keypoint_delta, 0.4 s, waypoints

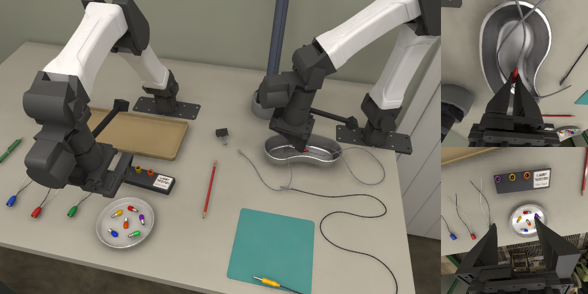R -239 589 473, 4 100 8, 97 -2 -23, 75. L 205 673 609, -9 100 4, -37 1 -93, 9. Camera 705, -1 74 67, 100 1 0

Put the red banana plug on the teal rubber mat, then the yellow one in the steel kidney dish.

L499445498502499507495499491
